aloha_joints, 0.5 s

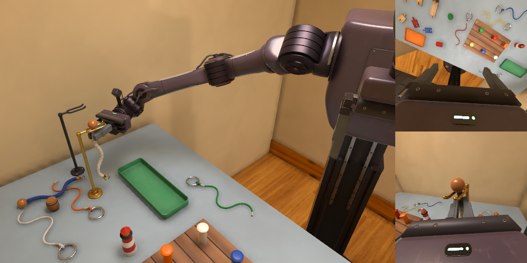R joints 141 124 -135 42 -31 67 37, 305 -775 1010, 100 3 0, 3 -100 0, 11. L joints 162 -7 -137 89 -23 71 -159, 441 -51 1279, 0 0 -100, 0 -100 0, 110. Torso joints 799. Base. Camera 833 -141 1537, -74 -37 -56, -45 89 0
[2.831, -0.120, -2.389, 1.561, -0.403, 1.247, -2.774, 1.00, 2.468, 2.172, -2.360, 0.736, -0.539, 1.174, 0.648, 0.10, 0.799, 0.000, 0.000, 0.000]

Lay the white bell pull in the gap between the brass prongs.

[2.831, -0.120, -2.389, 1.561, -0.403, 1.247, -2.774, 1.00, 2.471, 2.171, -2.364, 0.734, -0.534, 1.177, 0.644, 0.37, 0.799, 0.000, 0.000, 0.000]
